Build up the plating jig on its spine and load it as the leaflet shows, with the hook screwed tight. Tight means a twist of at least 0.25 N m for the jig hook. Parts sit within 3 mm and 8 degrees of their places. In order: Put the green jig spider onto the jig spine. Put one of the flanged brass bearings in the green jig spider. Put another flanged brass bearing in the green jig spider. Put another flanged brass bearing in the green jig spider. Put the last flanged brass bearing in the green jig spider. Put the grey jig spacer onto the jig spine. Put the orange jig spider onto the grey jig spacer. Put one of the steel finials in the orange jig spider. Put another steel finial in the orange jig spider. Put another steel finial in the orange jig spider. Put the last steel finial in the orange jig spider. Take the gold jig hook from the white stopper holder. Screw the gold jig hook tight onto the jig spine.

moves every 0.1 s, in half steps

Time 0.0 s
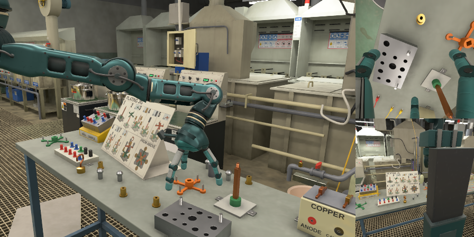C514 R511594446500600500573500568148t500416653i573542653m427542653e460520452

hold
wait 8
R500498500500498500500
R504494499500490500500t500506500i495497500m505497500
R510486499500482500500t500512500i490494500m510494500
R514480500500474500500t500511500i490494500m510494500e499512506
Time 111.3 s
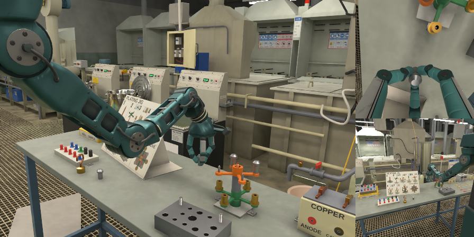C514 R522598491500600500415500447011t500488651i512507651m487508652e467561434

R520462452500514500500i482495490m520492488
R526450437500518500500i482495490m520492488
R532442426500520500500i482495490m521492488
R539444418500522502500i482495490m521492488
R545452415500524502500i482495490m521492488
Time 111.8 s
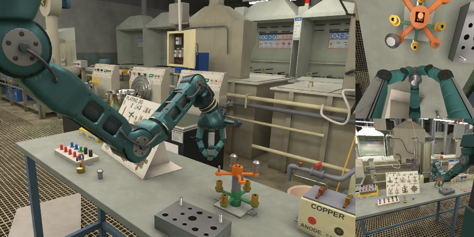C514 R530586474500600501408501462011t500488651i512507651m487508652e472562428

R552464412498524500500i482496490m521492488
R556478413498524500500i482496490m521492488
R558490415498522500500i482496491m521492488
R555500422500520500500i482496491m521492488
R545506437500516500500i482496491m521492488
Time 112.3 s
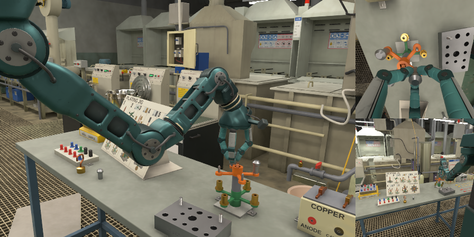C514 R544581452500600500402500482011t500488651i512507651m487508652e480560419

R534508456500512500500i481496491m521492488
R522506473498508500500i481496491m521492488
Ri481496491m521492488
R500500498i481496491m521492488
Ri481496491m521492488
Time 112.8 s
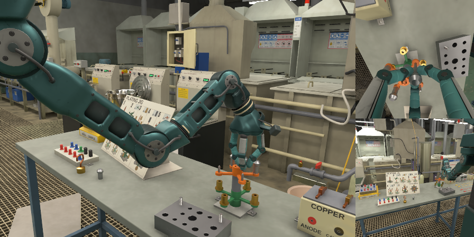C514 R549582445500600500401500488011t500488651i512507652m487508652e483560416

Ri481496491m521493488
R500502500i481496491m521493488
R500506500i481496491m521493488
R498510500i481496490m521493488
R498512500i481496490m521493488
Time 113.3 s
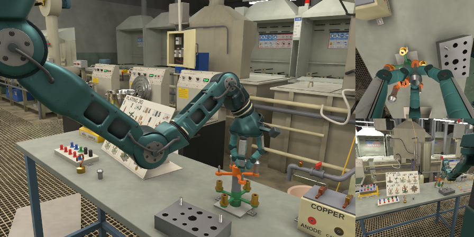C514 R549584445500600500401500488011t500488651i512507652m487508652e482560416

R500510500i481496490m521493488
R500510500i481497490m521493488
R500512498i481497490m521493488
R500512498i481497491m521493488
R500512500t500513493i481497491m521493488
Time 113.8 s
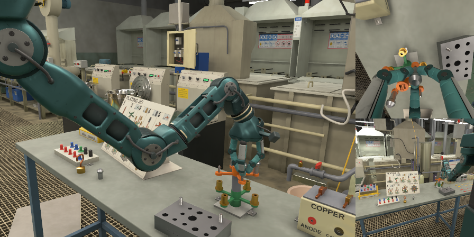C514 R549587445500600500401500488011t500488651i512507652m487508652e481562415

R500510500i481497491m521493488
R500510500i481497491m521493488
R502510500i481497491m522493488
R502512500i481497491m522493488
R500510500i481497490m521493488
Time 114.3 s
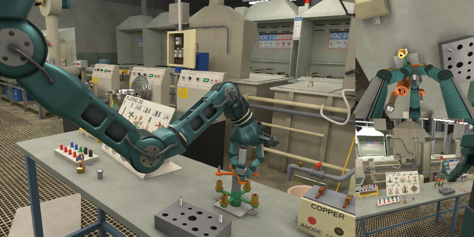C514 R549590445500600500401500488011t500488651i512507652m487508652e480562415

R500508500i481497490m521493488
R500506500i481497490m521493488
R500502500i481497491m522493488
Ri481497491m521493488
Ri481497491m521494488
Rt500509496i488497495m514495493
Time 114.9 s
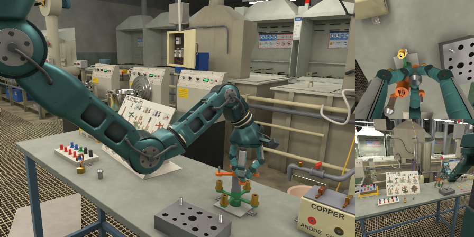C514 R549591445500600500401500488011t500488651i512507652m487508652e480563415

Rt500502499i497500499m504499499
Rt500499500i501500500m499500500
Rt500499500m499501500
Rt500498499i501501499m499501499
Rt500498499i502501499m498501499
